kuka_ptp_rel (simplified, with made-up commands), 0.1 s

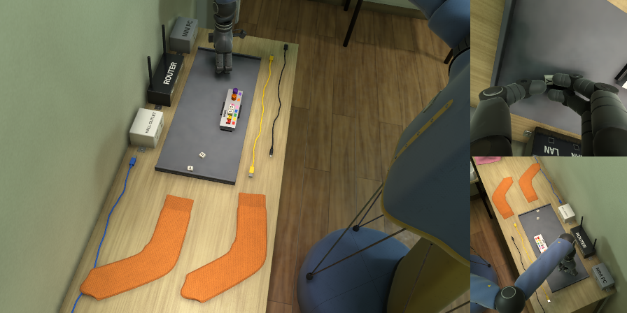R joints 103 33 -117 90 -70 11 20, 846 -228 17, 0 0 -100, -60 80 0, 5, tips 0 -16 159, 15 15 161, -15 9 159. Torso joints 564. Camera 315 925 1098, 22 -58 -79, -89 -44 8

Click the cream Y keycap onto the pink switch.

PTP_REL {A1 0.20, A2 0.43, A3 0.12, A4 0.94, A5 0.39, A6 -0.77, A7 0.04}
GRIP(0.0)
SET_index({index_x 0.0, index_y -1.3, index_z -0.5})
